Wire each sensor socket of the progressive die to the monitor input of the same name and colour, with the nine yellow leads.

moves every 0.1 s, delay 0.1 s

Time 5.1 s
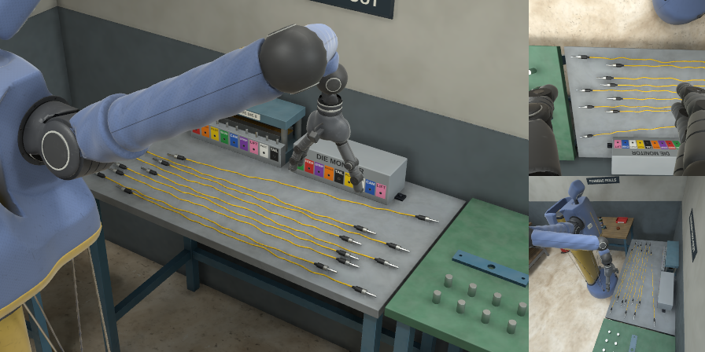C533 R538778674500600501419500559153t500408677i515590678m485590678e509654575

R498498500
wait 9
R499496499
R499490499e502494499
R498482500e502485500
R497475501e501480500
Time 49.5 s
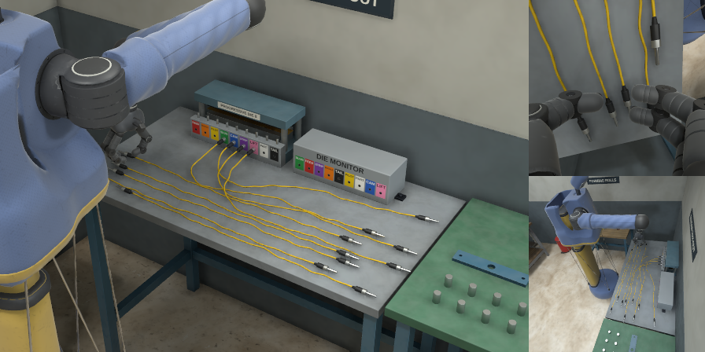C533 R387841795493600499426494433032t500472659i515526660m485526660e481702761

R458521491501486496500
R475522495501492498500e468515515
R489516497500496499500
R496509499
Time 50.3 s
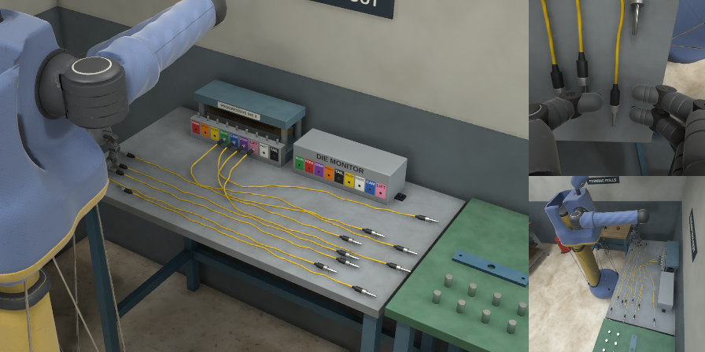C533 R369851791500600499443500418032t500472659i515526660m485526660e458708773

R500509501
R500510501i500495500m500495500
R499510500t500503500i500495500m500495500
R499507499i500495500m500495500
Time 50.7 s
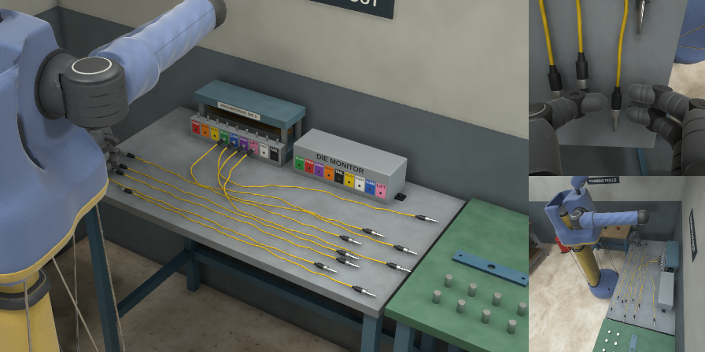C533 R369855792500600500444500417023t500477659i515522660m485522660e458711773

R498503499t500503500i500495500m500495500
R499503499t500503500i500495500m500495500
Rt500503501i500495500m500495500
R499502499t500504501i500495500m500495500
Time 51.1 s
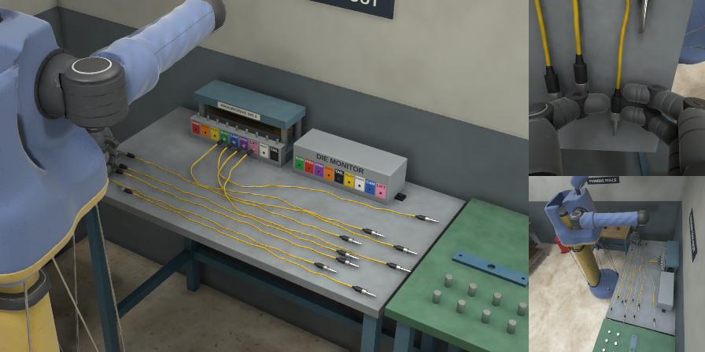C533 R369856792500600501444501417014t500480658i515516660m485516660e458712773

Rt500504501i500495500m500495500
Rt500499500i500495500m500501500
Rt500501500i500500499m500499499
Rt500504498i500498498m500496498
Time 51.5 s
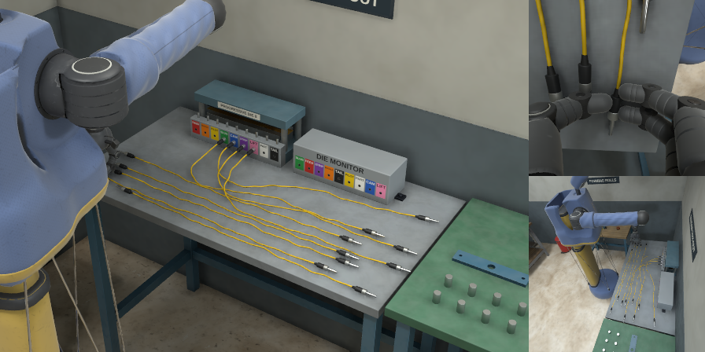C533 R369856792500600501444501417007t500483658i515511660m485513661e458712773

Rt500504499i500498499
hold
hold
R499491499
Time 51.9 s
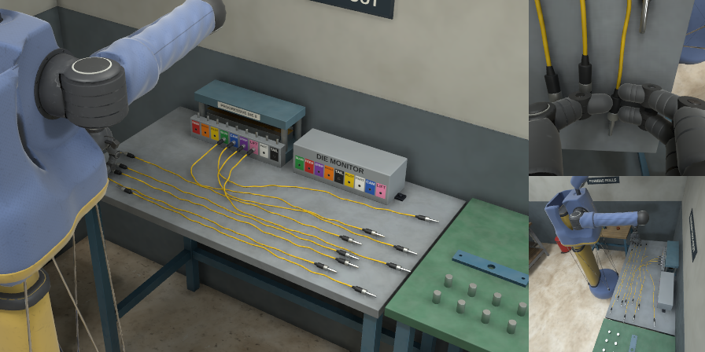C533 R369856792500600501444501417006t500483658i515511660m485512660e458712773

R500480499
R503471502500502500500
R510468505500506498500
R526472512499515495500t500504499e508476496
